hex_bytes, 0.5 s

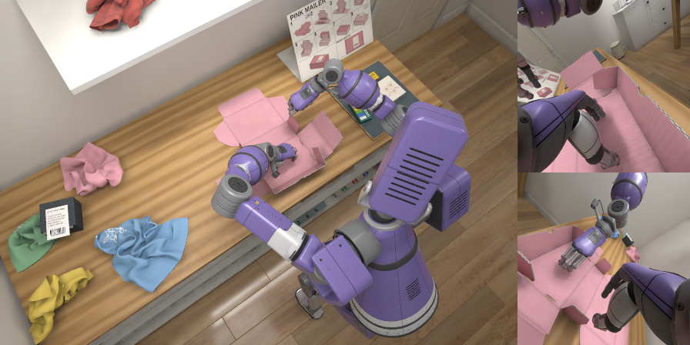R 168 1244 798, -12 97 19, -83 0 -56, 19, tips 16 23 123, 16 70 125, 6 44 72, -10 40 64. L 122 1357 626, 0 100 0, -80 0 -60, 69, tips 15 -5 124, 21 -89 125, 4 -90 126, -13 -89 122. Base. Camera 2212, 2 92 40, 100 -2 0

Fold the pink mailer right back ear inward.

8257FBA3880F7C97FAD4980384E7FD8027C97FF8018007FF80080180085E7AE95580080080044C800800800800800800800800800800800800800800800
